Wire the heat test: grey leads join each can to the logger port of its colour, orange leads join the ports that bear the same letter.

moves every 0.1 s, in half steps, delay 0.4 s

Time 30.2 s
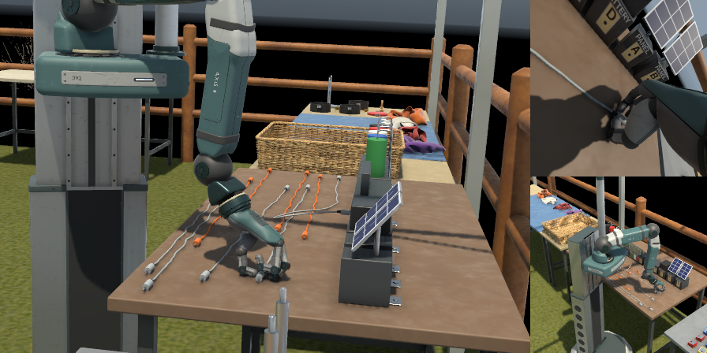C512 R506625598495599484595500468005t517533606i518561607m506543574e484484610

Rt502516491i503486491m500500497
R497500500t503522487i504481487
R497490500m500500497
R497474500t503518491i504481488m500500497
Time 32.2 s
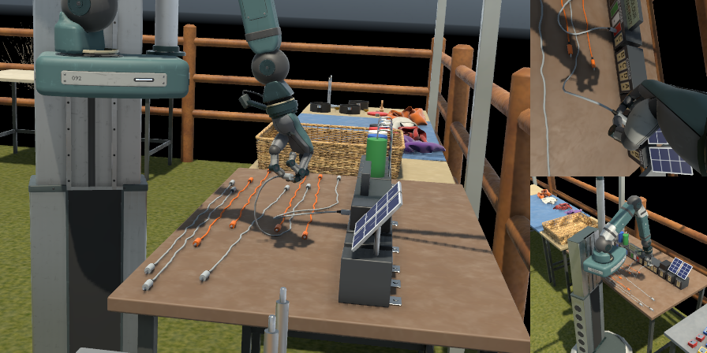C512 R517582636477590462581539543000t517536605i519557607m506545563e475442644

R531502614496448519500
R532504618498456511500
R533512621497466506500
R532532615499474501500
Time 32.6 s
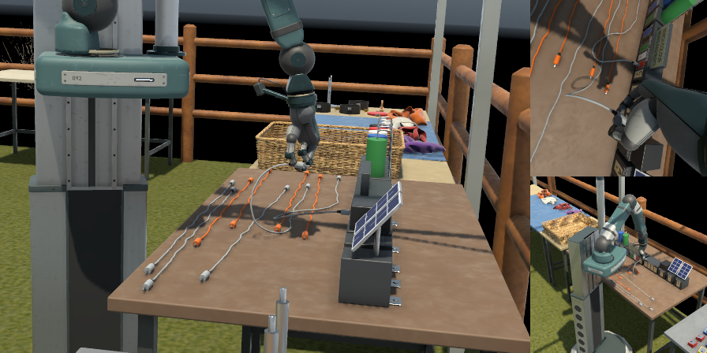C512 R523581657481584450551552568000t517536605i519557608m506545563e477444657

R533554605500478500500
R533576588501484499500
R531594575501488499500
R532602568501490499500
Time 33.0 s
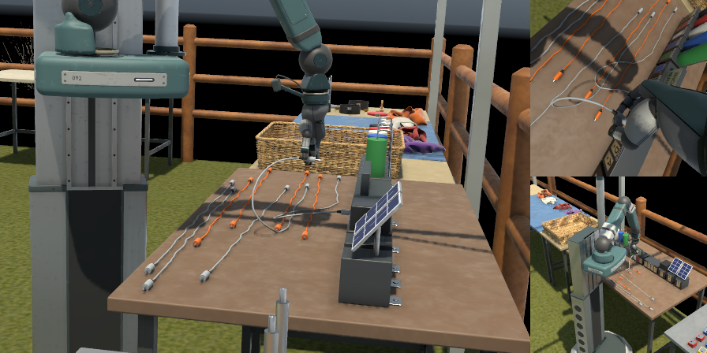C512 R531583682490582443523558579000t517536605i519557608m506545563e481451672

R535600560501492499500
R543584542t503519489i505479483
R548562525
R540536510
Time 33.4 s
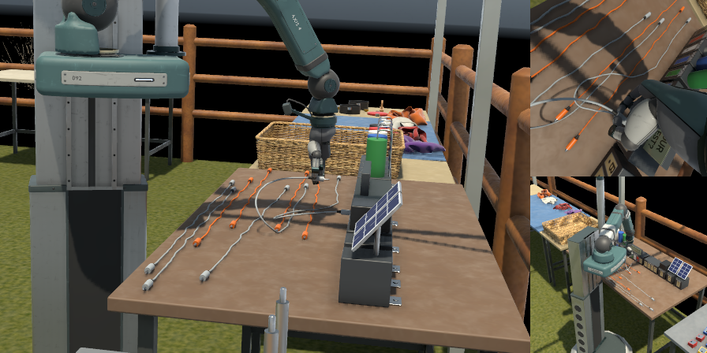C512 R538600701497581442513558581000t517536605i519557608m506545563e486470685

R528516499
R518504495t503518490i505481484
R511502497501502499500t503514494i504484488m500501499
Rt502510496i503487491m500501498
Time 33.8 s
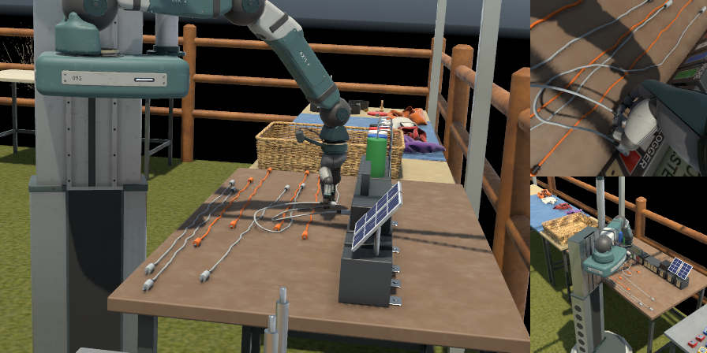C512 R547616710498581442510558581000t517536605i519557608m506545563e489494690

Rt501507498i502490493
Rm500499500
hold
R501500499
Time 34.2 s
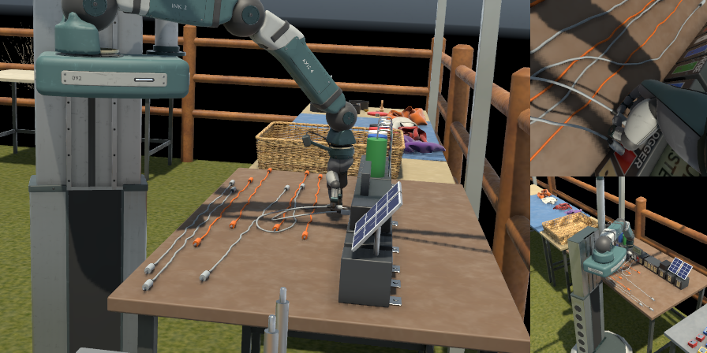C512 R550617710499582442512557581000t518536605i519557608m506545562e490500689

R507500498501506496500
R513500498503510494500
R513498498
R508500500501502499500
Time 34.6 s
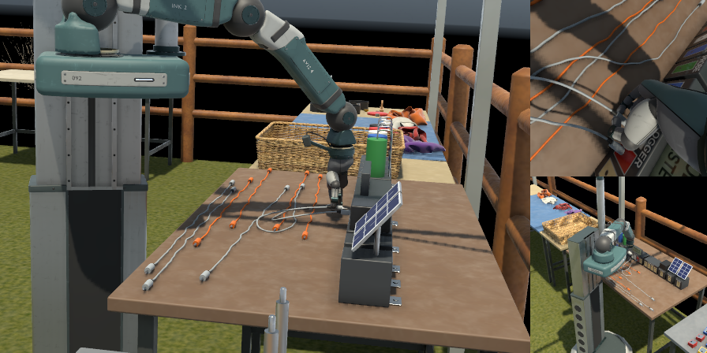C512 R551617710499582442512557581001t518535606i518557608m506545561e490500689

R507500498
R508500497
R510500498
R510500498
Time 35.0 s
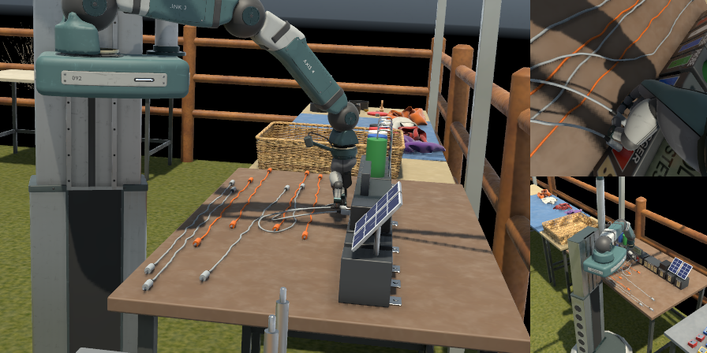C512 R553617709498583444517556581001t518535606i519557607m506545562e490501688

Rt501510496i502489492m500500501
Rt501512494i503487490
Rt501515492i501485489
Rt501518490i499484488
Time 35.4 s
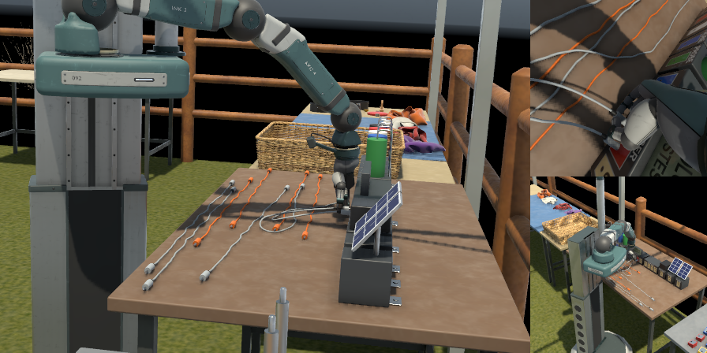C512 R555618709498583444517556581001t518535606i519557607m506545562e490503687

Rt502519489i503482486
Rt503520489i505480484
hold
hold
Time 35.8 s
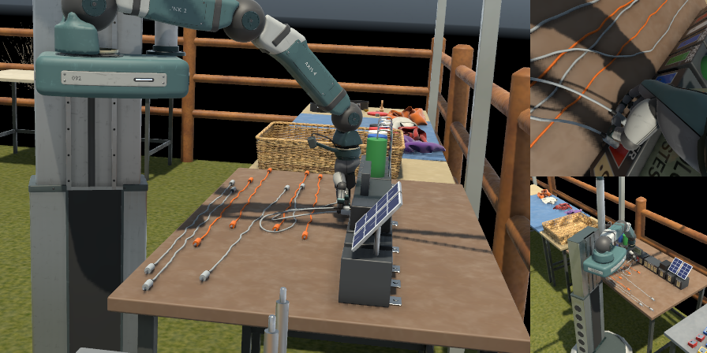C512 R555618709498583444517556581000t518535606i519556607m506545562e490503687

hold
hold
hold
hold
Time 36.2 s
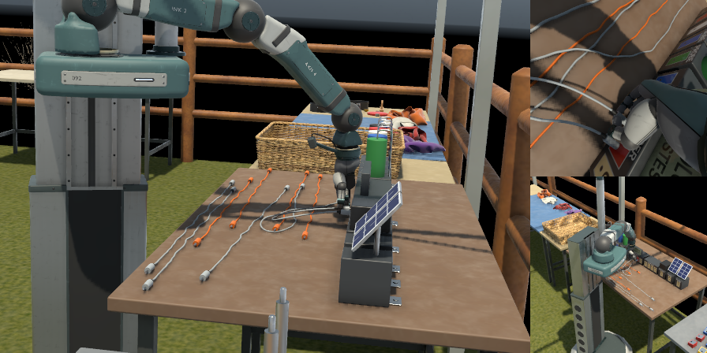C512 R555618709498582444517556581000t518536605i519557607m506545562e490504687

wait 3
R504496498
R508496497
R511494497
R514494497
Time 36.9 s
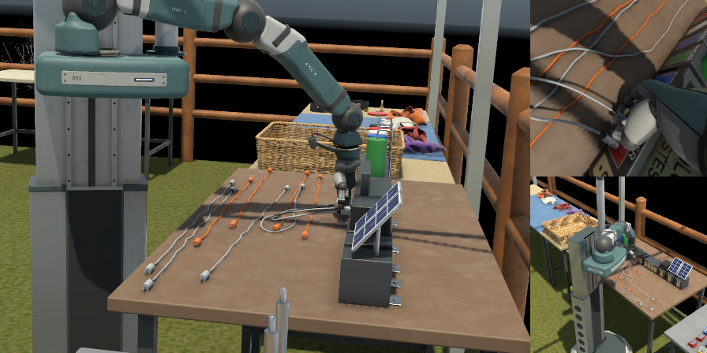C512 R555618709498583444517556581000t518536605i519557607m506545562e490504687

R517494497
R520494496503498494500
R520492496505494486500
R517492497506492481500t502519490i505479482
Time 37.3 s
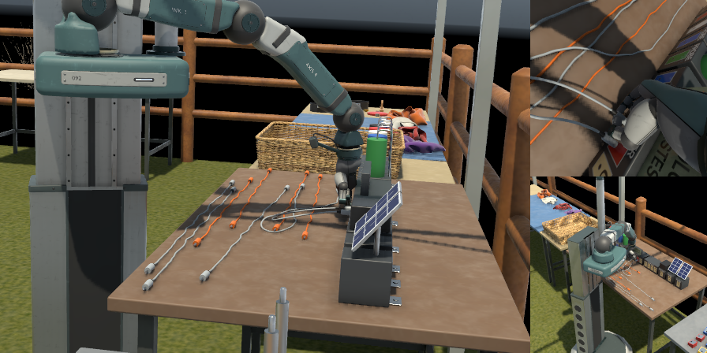C512 R556617709498582443517556581000t518536605i519557607m506545562e490505687

R518490495506492481500t502520487i505480485
R518490495504496487500
hold
hold
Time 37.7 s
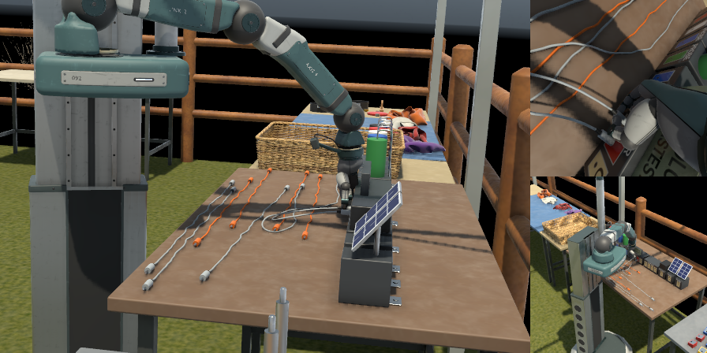C512 R558617708503583444517554582000t519536605i519557607m506545562e491503687

R507496498t501518490i504481487
R500500500501502499500t500508496i502490495
R499500501t500499500i500499500
R499496501t501497501i500502500
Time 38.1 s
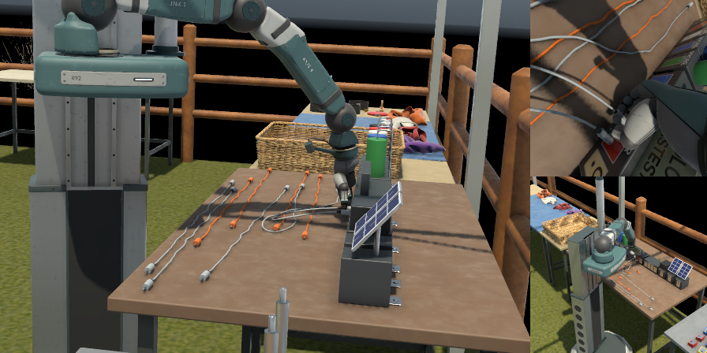C512 R558617708512584447517551584000t520537604i519558608m506545562e491498687

R493486507501502499500t501495501i499504499
R486474517504508498500t500493501i499506499m500499504
R480468522510526495500t499495501m500498507
R479468519517542491500t498498501m500499508
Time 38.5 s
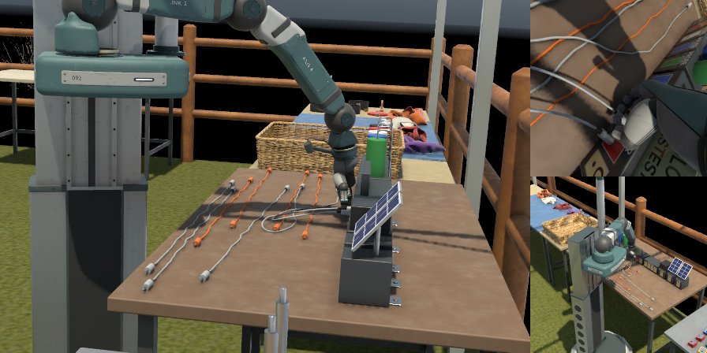C512 R558617708512584447518551584000t519536604i519558608m506545562e491497687

R479472513521550489500i499500500m500500506
R478478509522550491500m500501504
R476480505524550492500m500500503
R477482504527550492500
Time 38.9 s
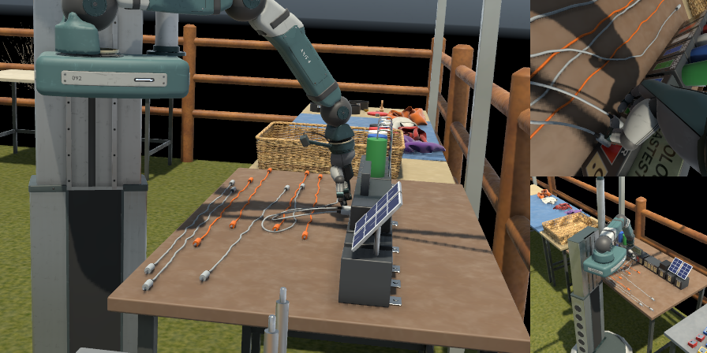C512 R555613711509586449527547584010t519529606i518565607m506543566e490490688

R476484502528548493500
R475486501528548493500
R473486500530548495500
R472486498531546496500
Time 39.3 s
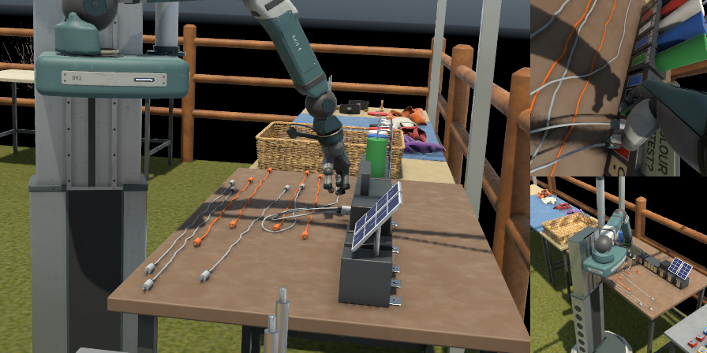C512 R550608714499593463560530574010t518529606i517565608m506543573e488479688

R469486495532544495500
R469486493532542495500
R478490488527534498500
R491496483517526499500
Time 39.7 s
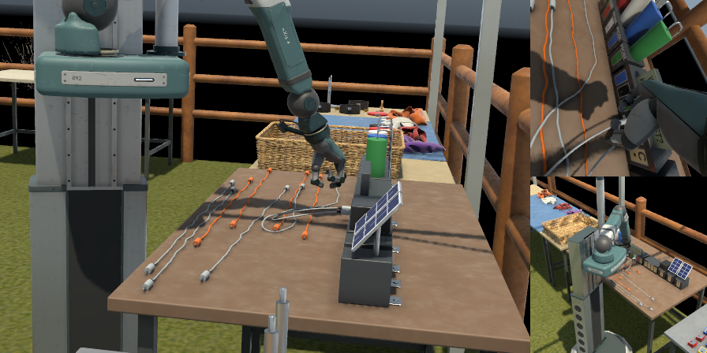C512 R545605715494599486584512552010t518529606i517565608m506543574e486472687

R498500487508514500500
R498500496503504500500
hold
hold
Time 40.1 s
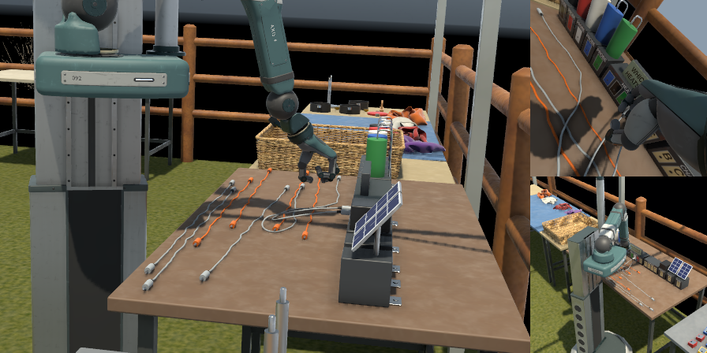C512 R539602715497599511597500525010t518529606i517565608m506543574e485467686

hold
B496500500
R500500500 B489500499
B481500498
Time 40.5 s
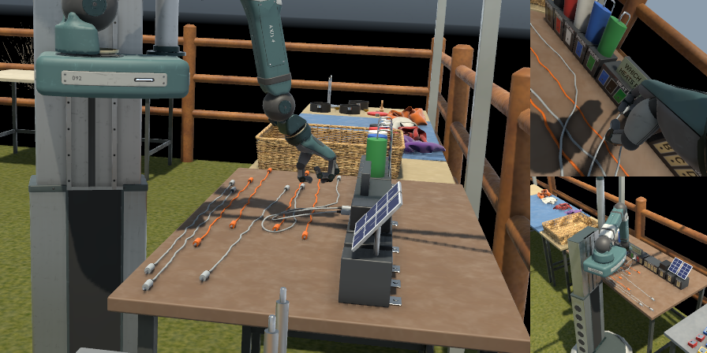C512 R538602713497599515598500519010t518529606i517565608m506543574e485467685

B474500496
B467500495
B460500495
B454500495
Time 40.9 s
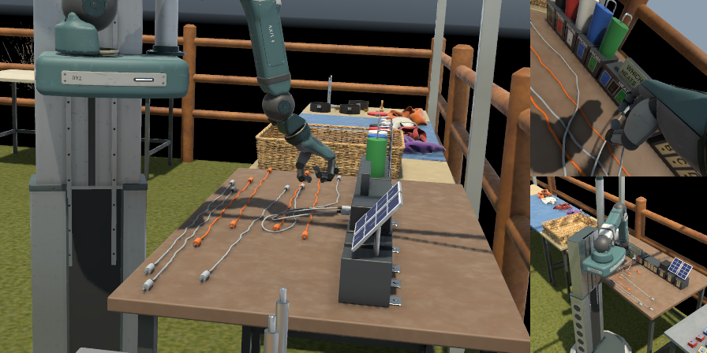C512 R538602716497599515598500519010t518529606i517565608m506543574e485467687

B449500493
B444500492
B439501492
B435501492
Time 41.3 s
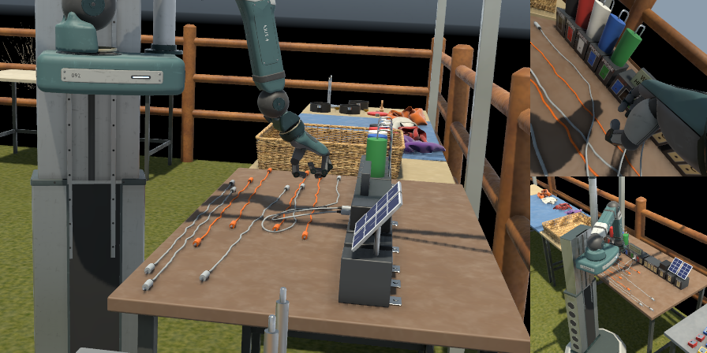C512 R535602729498599515598500518010t518529606i517565608m506543574e482467699

B432500493
B430500493
B429501491
B429501490
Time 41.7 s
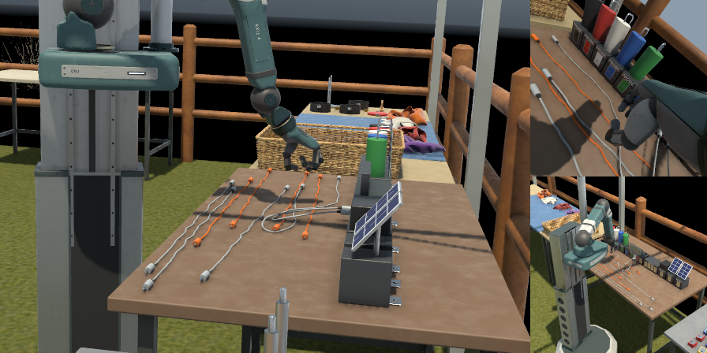C512 R530602751498599515599500516010t518529606i517565608m506543574e476467721

B430501492
B431500493
B433500493
B435501492
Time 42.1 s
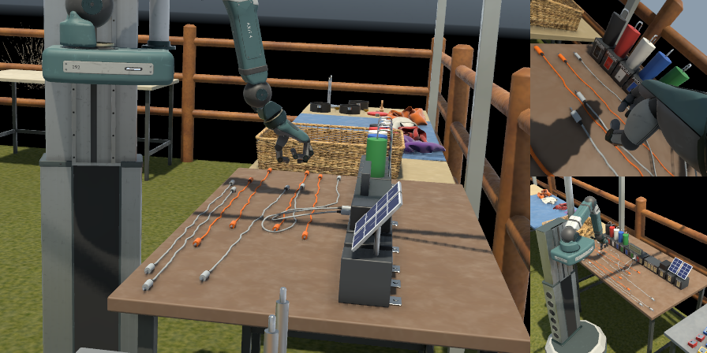C512 R525602778498599515599500513010t518529606i517565608m506543574e471467749

B439501492
B444500494
B449500495
B455500494
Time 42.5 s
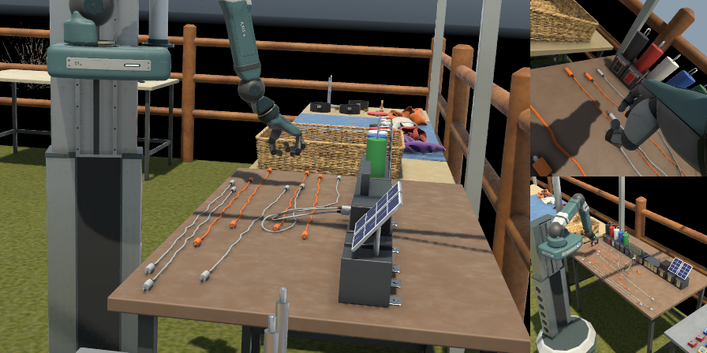C512 R521602804499599515599500511010t518529606i517565608m506543574e466467777

B461500495
B468500496
B475500496
B483500497
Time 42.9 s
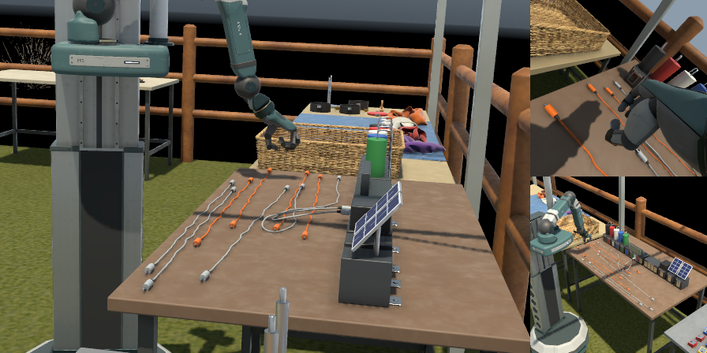C512 R518602826499599515600500509010t518529606i517565608m506543574e462467800

B490500499
hold
hold
hold
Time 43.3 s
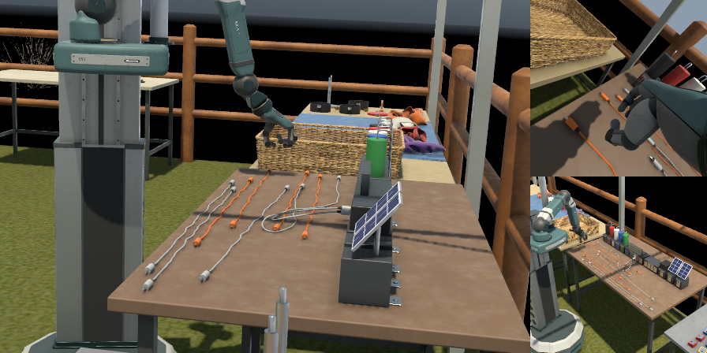C512 R517602837499599515600500508010t518529606i517565608m506543574e460467814

hold
hold
R515500495500502500500
R534502490500504500500
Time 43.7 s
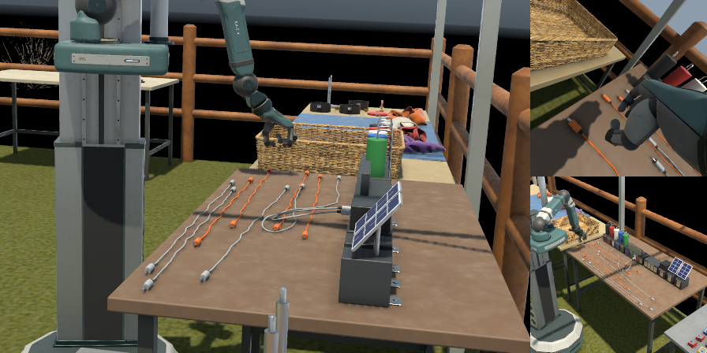C512 R517602838499599515600500508010t518529606i517565608m506543574e460467816

R553504487500504500500
R567506483500506500500
R580508479500506500500
R591512476499506499500
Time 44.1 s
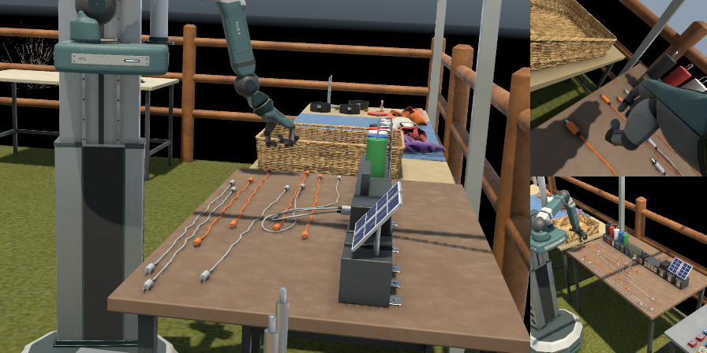C512 R519602838499599515600500507010t518529606i517565608m506543574e460468816

R592532474499506499500
R583550479500506500500
R552558485
R521556492
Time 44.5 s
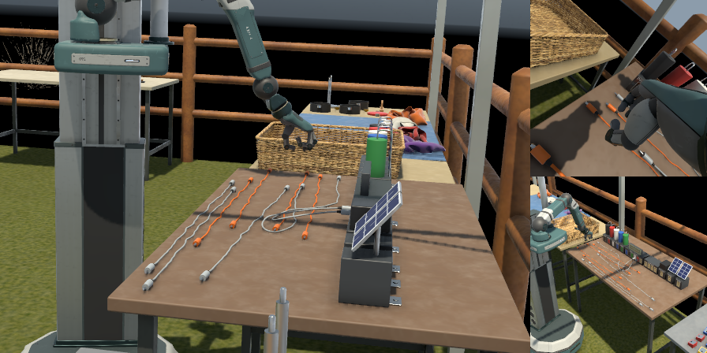C512 R535604834500599515600500502010t518529606i517565608m506543574e463474813

R504542496
R499524499
R499514499
R500508500
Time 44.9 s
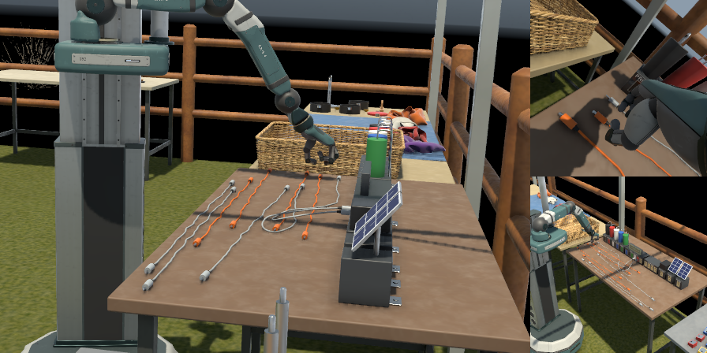C512 R549614831499599514600501499010t518529606i517565608m506543574e467491810

hold
hold
hold
R499508504
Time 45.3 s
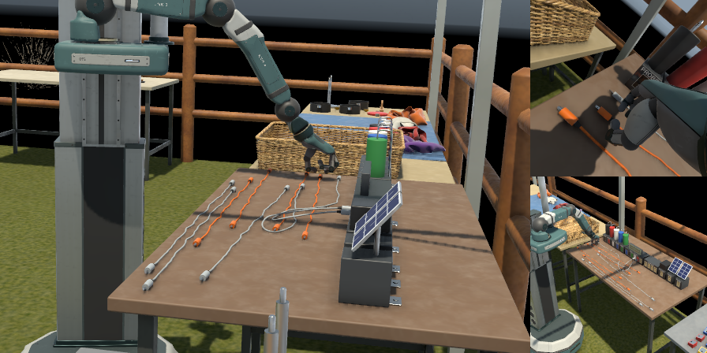C512 R550619830500599514600500499010t518529606i517565608m506543574e468498810

R500514508
R500518511500498500500
R500516511
R499516507
R500512506
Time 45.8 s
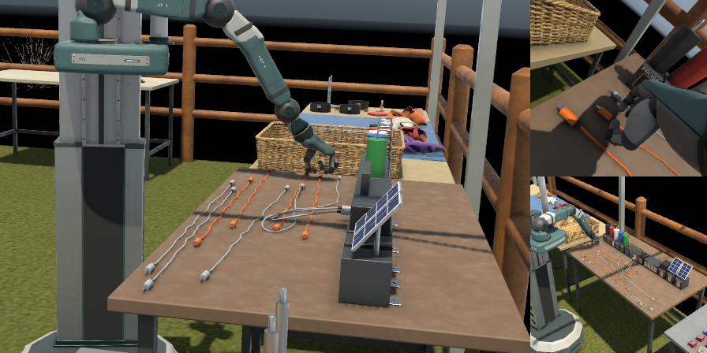C512 R549620831500599514600500499010t518529606i517565608m506543574e468499810

R500508503
hold
hold
R499502499t500505500i501495500
